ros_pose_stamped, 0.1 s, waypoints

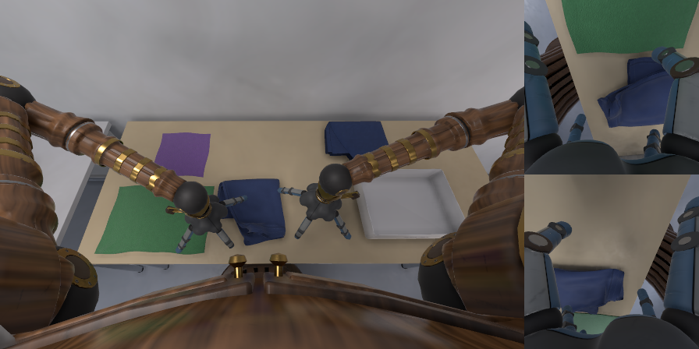R 332 -197 940, -1 0 -100, -78 63 1, 180, tips 0 -100 179, 141 0 162, 0 100 179, -146 0 158. L 309 167 933, 4 -1 -100, 78 63 2, 180, tips 0 101 179, 145 0 159, 0 -99 179, -143 0 161. Base. Camera 100 -2 1705, 47 -1 -88, -3 -100 0
right_pose: {position: {x: 0.3317, y: -0.1972, z: 0.9399}, orientation: {x: 0.431, y: -0.902, z: -0.002, w: 0.004}}
right_gripper: {position: 0.1799}
right_thumb: {thumb_x: 0.0000, thumb_y: -0.0999, thumb_z: 0.1791}
right_index: {index_x: 0.1406, index_y: 0.0002, index_z: 0.1623}
right_middle: {middle_x: 0.0000, middle_y: 0.0996, middle_z: 0.1793}
right_ring: {ring_x: -0.1455, ring_y: 0.0001, ring_z: 0.1576}
left_pose: {position: {x: 0.3090, y: 0.1666, z: 0.9329}, orientation: {x: 0.432, y: 0.901, z: 0.005, w: 0.018}}
left_gripper: {position: 0.1799}
left_thumb: {thumb_x: 0.0000, thumb_y: 0.1005, thumb_z: 0.1792}
left_index: {index_x: 0.1449, index_y: 0.0000, index_z: 0.1587}
left_middle: {middle_x: 0.0003, middle_y: -0.0989, middle_z: 0.1791}
left_ring: {ring_x: -0.1427, ring_y: -0.0004, ring_z: 0.1606}
base: {forward: 0.0000, left: 0.0000, turn_left: 0.000}

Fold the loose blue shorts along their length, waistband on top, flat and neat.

right_pose: {position: {x: 0.3378, y: -0.2006, z: 0.9413}, orientation: {x: 0.439, y: -0.898, z: -0.002, w: 0.004}}
right_gripper: {position: 0.1714}
right_thumb: {thumb_x: 0.0000, thumb_y: -0.0939, thumb_z: 0.1791}
right_index: {index_x: 0.1456, index_y: 0.0002, index_z: 0.1571}
right_middle: {middle_x: 0.0000, middle_y: 0.0956, middle_z: 0.1794}
right_ring: {ring_x: -0.1453, ring_y: 0.0001, ring_z: 0.1573}
left_pose: {position: {x: 0.3083, y: 0.1613, z: 0.9325}, orientation: {x: 0.456, y: 0.890, z: 0.008, w: 0.025}}
left_gripper: {position: 0.1716}
left_thumb: {thumb_x: 0.0000, thumb_y: 0.0955, thumb_z: 0.1792}
left_index: {index_x: 0.1461, index_y: 0.0009, index_z: 0.1576}
left_middle: {middle_x: 0.0003, middle_y: -0.0949, middle_z: 0.1791}
left_ring: {ring_x: -0.1458, ring_y: -0.0005, ring_z: 0.1576}
base: {forward: 0.0006, left: 0.0000, turn_left: 0.000}
